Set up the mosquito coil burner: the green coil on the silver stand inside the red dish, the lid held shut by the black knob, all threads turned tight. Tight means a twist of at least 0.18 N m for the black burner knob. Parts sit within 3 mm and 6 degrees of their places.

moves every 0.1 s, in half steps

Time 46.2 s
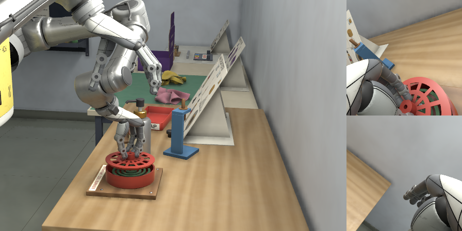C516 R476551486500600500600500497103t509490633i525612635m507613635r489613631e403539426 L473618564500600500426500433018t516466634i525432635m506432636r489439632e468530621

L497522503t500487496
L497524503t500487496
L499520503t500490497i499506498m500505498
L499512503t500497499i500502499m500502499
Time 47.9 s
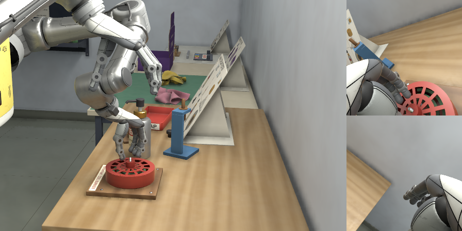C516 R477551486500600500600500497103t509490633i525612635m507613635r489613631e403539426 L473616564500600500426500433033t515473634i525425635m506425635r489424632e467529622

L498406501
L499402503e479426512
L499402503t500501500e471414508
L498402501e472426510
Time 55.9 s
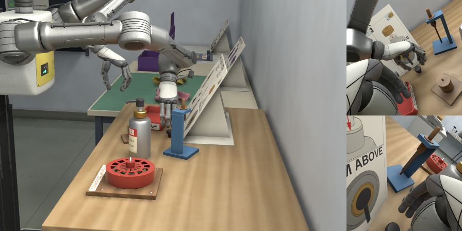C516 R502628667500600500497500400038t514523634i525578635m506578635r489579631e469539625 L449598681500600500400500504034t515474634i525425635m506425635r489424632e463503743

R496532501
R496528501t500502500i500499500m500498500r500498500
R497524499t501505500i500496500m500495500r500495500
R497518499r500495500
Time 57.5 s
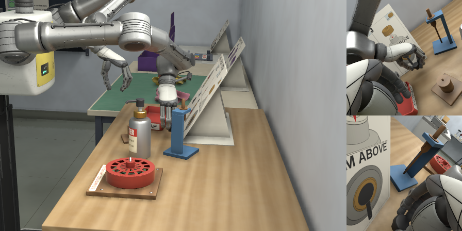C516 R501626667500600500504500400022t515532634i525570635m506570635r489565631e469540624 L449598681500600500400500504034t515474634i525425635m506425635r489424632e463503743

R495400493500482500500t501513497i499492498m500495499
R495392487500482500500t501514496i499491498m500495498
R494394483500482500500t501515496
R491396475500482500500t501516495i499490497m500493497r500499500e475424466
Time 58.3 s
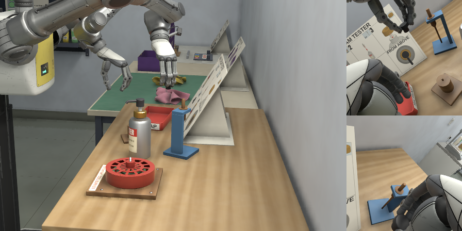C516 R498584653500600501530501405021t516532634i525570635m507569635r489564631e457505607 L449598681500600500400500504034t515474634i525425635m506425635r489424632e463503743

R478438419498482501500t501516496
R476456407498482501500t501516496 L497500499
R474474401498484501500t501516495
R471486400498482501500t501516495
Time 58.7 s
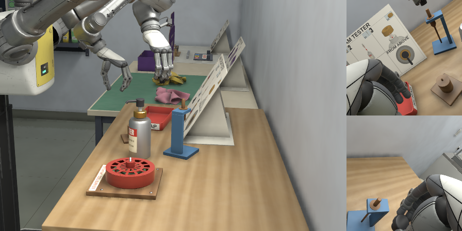C516 R492576633500600500543500410021t516532634i525570635m507569635r489564631e445499586 L449598680500600500400500504034t515474634i525425635m506425635r489424632e463503743

R471494400500482500500t501516495
R470498398500484500500t501516495
R470498398498484501500t501516495e424510410
R473498399498482501500t501516495e416516413
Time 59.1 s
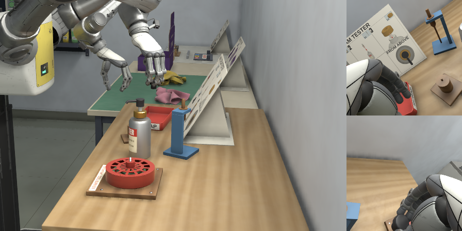C516 R486576610500600500555500416021t516532634i525570635m507569635r489564631e429500564 L449598680500600500400500504034t515474634i525425635m506425635r489424632e463503743

R472498402498482501500t501516495e412530412
R471500400498484501500t501516495
R473504399500484500500t501516495
R472514402500482500500t501515495
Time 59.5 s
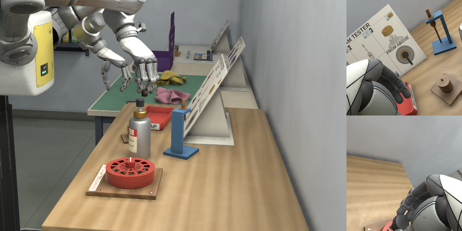C516 R480577588500600501566501425021t516532634i525570635m507569635r489564631e408507547 L449598680500600500400500504034t515474634i525425635m506425635r489424632e463503743

R471526406500482500500t501515495
R474540414498484501500t501516496
R478558421497484499500t501516496
R482576436499482498500t501516496
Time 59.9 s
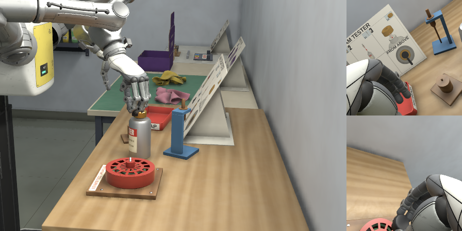C516 R475588569500600500575500434021t516532634i525570635m507569635r489564631e388517537 L449598680500600500400500504034t515474634i525425635m506425635r489424632e463503743

R485586452500482500500t501516495
R489592470500482500500t501516495
R493588486501484497500t501516495
R496572495501488497500t500516495e515504501
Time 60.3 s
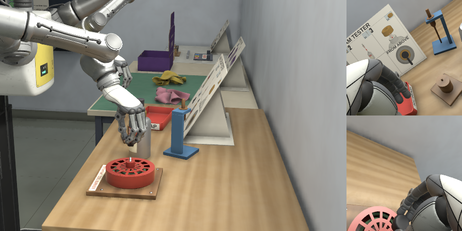C516 R473608563499600500583501444021t516532634i525570635m507569635r489564631e383522535 L449598680500600500400500504034t515474634i525425635m506425635r489424632e463503743

R498550501499492498500t500516495
R499524503499496498500t500516495
R497508503t500513496i499491497
Rt500510497i499493498m500495498
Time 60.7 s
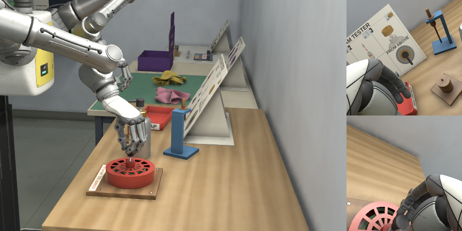C516 R473613563500600500585500447021t515532634i525570635m507569635r489564631e385522535 L449598680500600500400500504034t515474634i525425635m506425635r489424632e463503743

Rt500511497
Rt500511497m500496499
Rt500512497
R499496504t500512497
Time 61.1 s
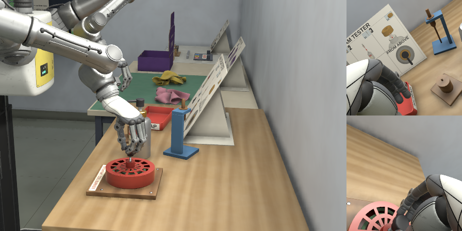C516 R473613563500600500585500447022t515531634i525570635m507569635r489564631e385522535 L449598680500600500400500504034t515474634i525425635m506425635r489424632e463503743

Rt500511497
R498496505t500511497
Rt500511497
Rt500511497
Rt500511497
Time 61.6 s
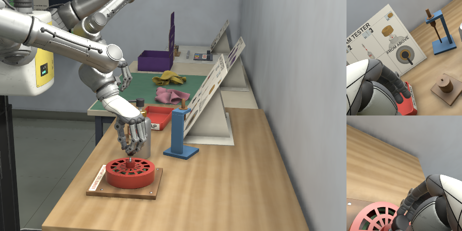C516 R473613563500600500585500447022t515531634i525570635m507569635r489564631e386522535 L449598680500600500400500504034t515474634i525425635m506425635r489424632e463503743

R499500503t500511497
R497504503t500511497
R497508503t500511497
R497508503t500511497
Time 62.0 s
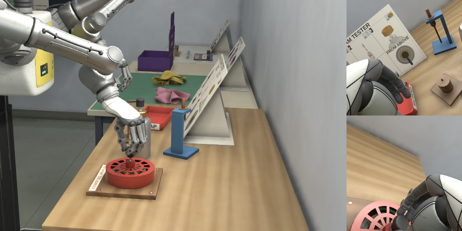C516 R473614563500600500585500447022t515531634i525570635m507569635r489564631e387522535 L449598680500600500400500504034t515474634i525425635m506425635r489424632e463503743

R497508503t500511497
R497508503t500511497
R498508501t500511497
R498508501t500511497
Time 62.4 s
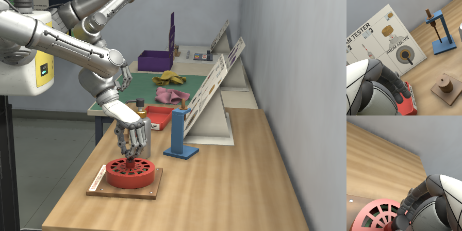C516 R473616563500600500585500447022t515531634i525570635m507569635r489564631e388522535 L449598680500600500400500504034t515474634i525425635m506425635r489424632e463503743

R499506503t500511497
Rt500513497
Rt500515496i499493498m500495498
Rt501516496i499492498
Rt501517495i499491497
R499498503t501517495
Rt501517495
Rt501517495i499492498
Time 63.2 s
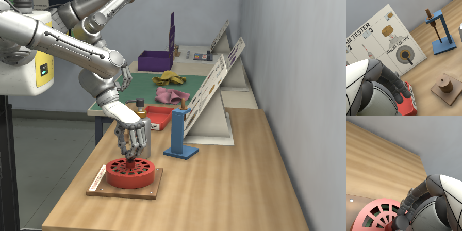C516 R473617564500600500585500447021t515531634i525569635m507569635r489564631e388522535 L449598680500600500400500504034t515474634i525425635m506425635r489424632e463503743

Rt501517495
Rt501517495
Rt501517495
Rt501517495
Rt501517495
R499498503500510500500t501519494i498490497m499494498
R498500501500550500500t501520494i498489497
R498502501500590500500t501521494m500493498
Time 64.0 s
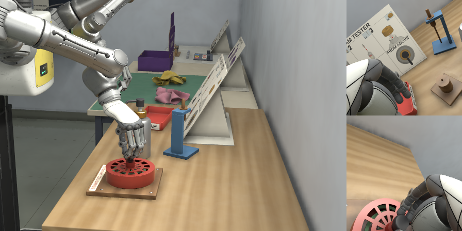C516 R473617564500600501569500427021t515532634i525569635m506568635r489564631e393522536 L449598680500600500400500504034t515474634i525425635m506425635r489424632e463503743

R499502503500608500500t501521494e615498538
R499502503499612503500t501521494
R498502501499612503500t501519494m500494498
R498502501499612503500t501518495i499490497
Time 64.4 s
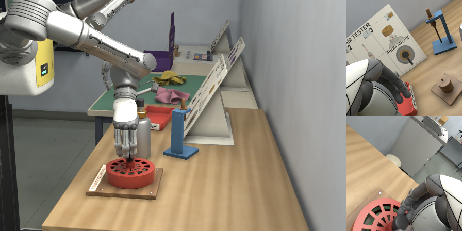C516 R473617564501600501493501400021t515531634i525569635m507568635r489564631e414522543 L449598680500600500400500504034t515474634i525425635m506425635r489424632e463503743

R496502501499612503500t501516495i499492497m500495498e571518534
R496502501499612503500t500515496i499492498
R496502501498612501500t500514496i499493498
R496502501500612500500t501515496i499492498
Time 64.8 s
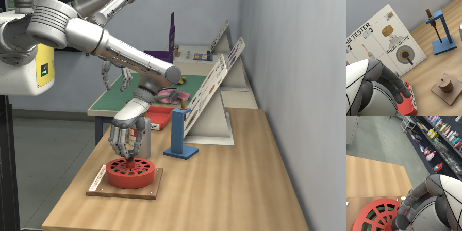C516 R473617564501600500421500438021t515531634i525569635m507568635r489564631e425527548 L449598680500600500400500504034t515474634i525425635m506425635r489424632e463503743

R496502499501612502500t501516496
R496502499501612502500t501516496e505530496
R496502501500612500500t501516496
R496502501500612500500t501516496
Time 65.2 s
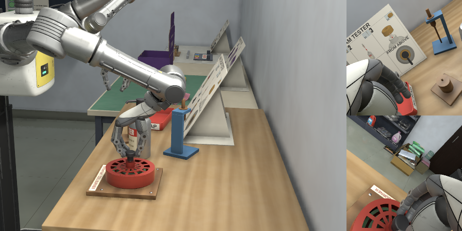C516 R473617564500600499401500517021t515531634i525569635m507568635r489564631e425533547 L449598680500600500400500504034t515474634i525425635m506425635r489424632e463503743

R496502499502612499500t501516496
R496502499502612499500t501516496i499493498m499496499e453510470
R496502501502612499500t501516496
R496502501500612500500t501515496
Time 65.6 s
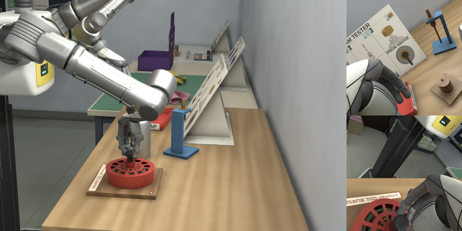C516 R473617564499600499447500584021t515530634i525568635m506568635r489564631e415535540 L449598680500600500400500504034t515474634i525425635m506425635r489424632e463503743

R496502501501612497500t501515496i499494498
R496502499501612497500t501515496
R494502500502612499500t501515496
R496502501502612499500t501511497i499496499m500498499
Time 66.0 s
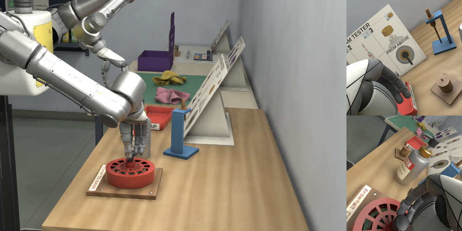C516 R473617564499600499526501596021t515531634i525569635m506568635r489564631e396532534 L449598680500600500400500504034t515474634i525425635m506425635r489424632e463503743

R496502501501612497500t500503500i500499500m500499500
R494500502501592497500t500499500i500501500m500501500
R494500502501510497500r500501500
R496502501501430497500t500499500i500501500m500501500r500502500e551512505
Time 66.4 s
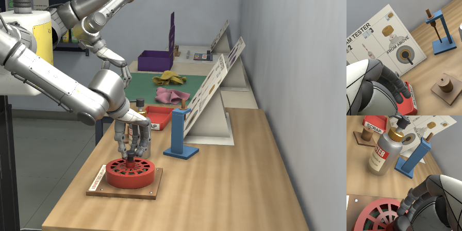C516 R473617564500600499556501583025t515529634i525570635m506570635r489564631e384529533 L449598680500600500400500504034t515474634i525425635m506425635r489424632e463503744

R501502502502396499500i500501500r500502500
R501498502500390500500t500497500i500503500m500502500r500504500
R496498501498388501500t500497500i500503500m500503500
R497496503498388501500r500503500
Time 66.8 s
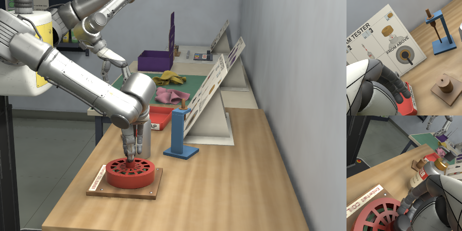C516 R473618564501600500477500597031t514526634i525573635m506573635r489568631e402534535 L449598680500600500400500504034t515474634i525425635m506425635r489424632e463503743

R497496503499388503500t500500499m500502500r500505500e598512537
R499498503499390503500t500501500r500506500
R501496502496390501500i499501500r500505500
R498496501496388501500m501501500
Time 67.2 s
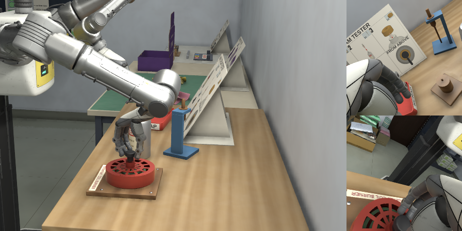C516 R473618564501600501413500548031t515526634i525574635m506574635r489575631e419535542 L449598680500600500400500504034t515474634i525425635m506425635r489424632e463503743

R498496501496388501500e553484536
R498496501496388501500
R498496501496388499500
R499496503497390499500
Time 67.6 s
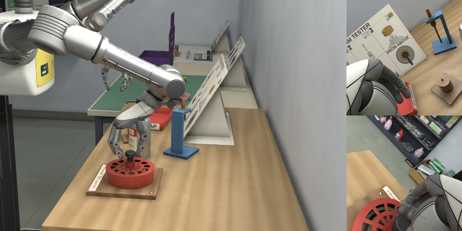C516 R473618564501600501405501468032t515526634i524574635m507575635r489575631e426531547 L449598680500600500400500504034t515474634i525425635m506425635r489424632e463503743

R498496501498390501500
R498496501497388499500e491468503
R500496500497388499500
R501494502497390499500
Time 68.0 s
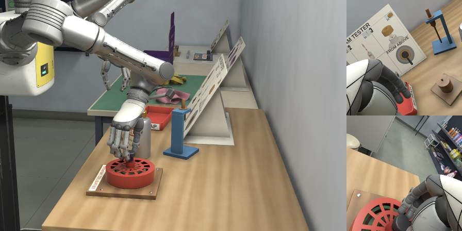C516 R473618564499600501460501408032t515526634i524574635m507575635r489575631e423525547 L449598680500600500400500504034t515474634i525425635m506425635r489424632e463503743

R498496501497388499500
R498496501499388498500
R498496501499388498500
R499496503501388497500t501503500m500497500r500498500e405492466
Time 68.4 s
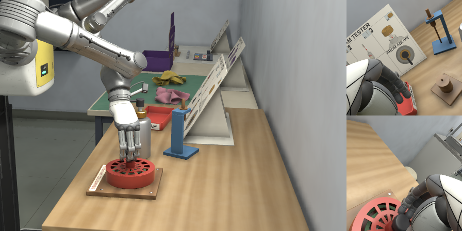C516 R473618563498600500542501409032t515527634i524574635m507575635r489575631e408523540 L449598680500600500400500504034t515474634i525425635m506425635r489424632e463503743

R499496503501388497500t501506500i500496501m500495500r500495500
R499494503501400496500t501506500m500495500r500495500
R498494501501440496500t500501500i500495500m500496500r500496500
Rt501506498m500498499r500496500
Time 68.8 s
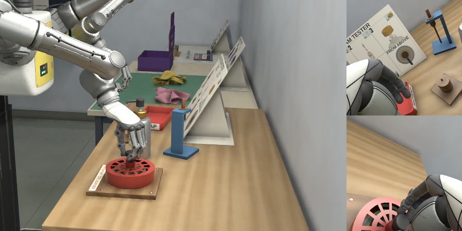C516 R473617563499600500584500446025t515530635i525572636m507570636r489569631e389523535 L449598680500600500400500504034t515474634i525425635m506425635r489424632e463503743

R501496502501496497500t501515495i499492497m500496498r500496500
Rt502522493i499489496m499495498
Rt502522493
R499496503502512499500t502525492i499487496m500494498
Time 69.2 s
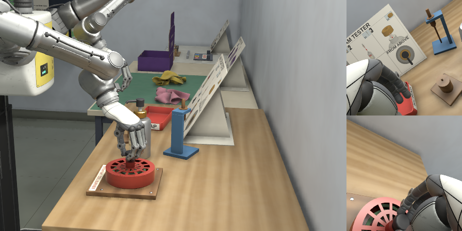C516 R473618563500600500584500446022t515532634i525571635m506569635r489566631e388523535 L449598680500600500400500504034t515474634i525425635m506425635r489424632e463503743

R499496503502552499500t502525492
R499496503500590500500t502525492i498486496r500499500e594492526
R501496504498608501500t502524492
R501496502498612501500t502521493i498488496
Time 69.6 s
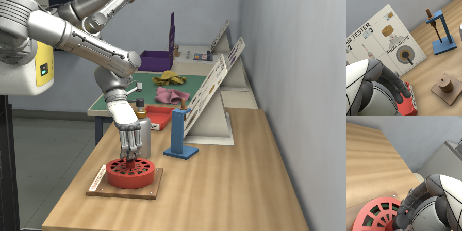C516 R473618564500600501534501406021t516532634i525570635m507569635r489565631e404522539 L449598680500600500400500504034t515474634i525425635m506425635r489424632e463503743

R500496500498612501500t501519494i498489497m500495498
R500496500498612501500t501517495i498490497m500496498e589512543
R498498501498612501500t501516496i499492498m500497499
R498496501498612501500t501516496
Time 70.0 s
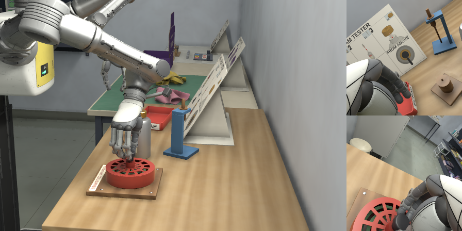C516 R473618564501600501453501412022t515531634i525570635m507569635r489565631e421524546 L449598680500600500400500504034t515474634i525425635m506425635r489424632e463503743

R498496501499612503500t501516496
R497498499499612503500t501515496
R496498499498612501500t501514496i499493498m500498499
R496498499500612500500t501513496i499494498e502526495
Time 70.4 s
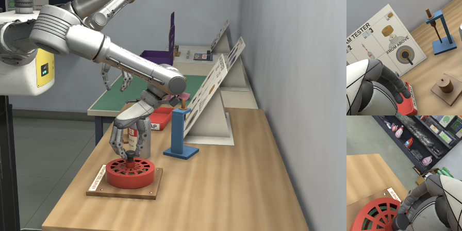C516 R473618564500600500403500475022t515530634i526570635m507569635r489565631e426531548 L449598680500600500400500504034t515474634i525425635m506425635r489424632e463503743

R496498499500614500500t501513496
R496496499500612500500t501513496
R496496499500612500500t501518495i498492498m500497499
R496498499500612500500t502522493i498490497m500496498
